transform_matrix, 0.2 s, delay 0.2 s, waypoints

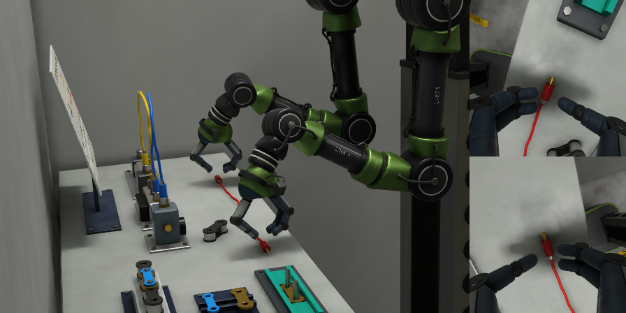R 402 -282 31, -3 -10 -99, -94 34 0, 27, tips 0 -23 129, 12 21 131, -12 21 130. L 473 201 31, -1 10 -99, 99 13 0, 26, tips 0 22 129, 12 -21 131, -12 -21 131. Base. Camera 1044 1613 648, -33 -90 -28, -93 36 -6
right matrix: -0.335 -0.942 -0.035 0.402 -0.937 0.337 -0.097 -0.282 0.103 0.000 -0.995 0.031; gripper: 0.027; thumb: 0.000 -0.023 0.129; index: 0.012 0.021 0.131; middle: -0.012 0.021 0.130
left matrix: -0.130 0.991 -0.013 0.473 0.986 0.130 0.102 0.201 0.103 0.000 -0.995 0.031; gripper: 0.026; thumb: 0.000 0.022 0.129; index: 0.012 -0.021 0.131; middle: -0.012 -0.021 0.131
base: 0.000 0.000 0.000

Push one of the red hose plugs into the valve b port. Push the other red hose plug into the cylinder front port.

right matrix: -0.351 -0.936 -0.037 0.399 -0.931 0.353 -0.096 -0.282 0.103 0.001 -0.995 0.003; gripper: 0.028; index: 0.012 0.022 0.131; middle: -0.012 0.022 0.130
left matrix: -0.131 0.991 -0.013 0.470 0.986 0.132 0.102 0.200 0.103 0.000 -0.995 0.003; gripper: 0.027; thumb: 0.000 0.023 0.129; index: 0.012 -0.021 0.130; middle: -0.012 -0.022 0.131
base: 0.001 0.001 0.001
